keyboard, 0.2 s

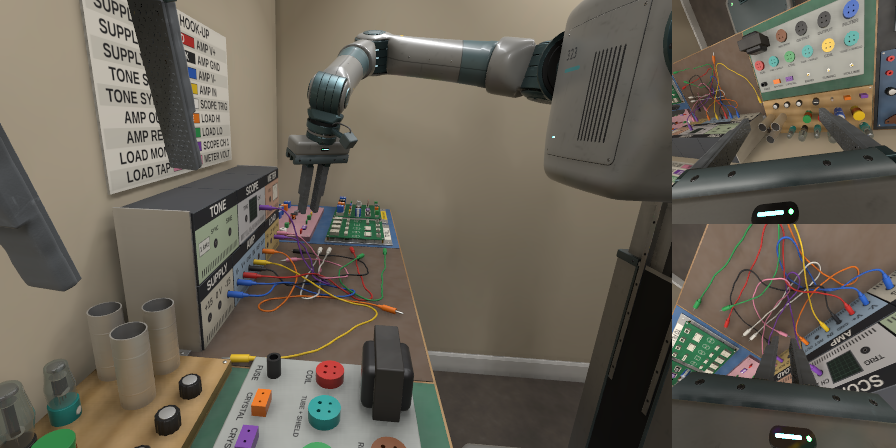R -58 197 818, -17 95 26, -85 -1 -52, 21. L -135 54 236, 0 94 33, -16 33 -93, 128. Base. Camera 367, 1 28 96, 100 -3 0

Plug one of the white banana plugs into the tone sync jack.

R> d13 f25 w37 e11
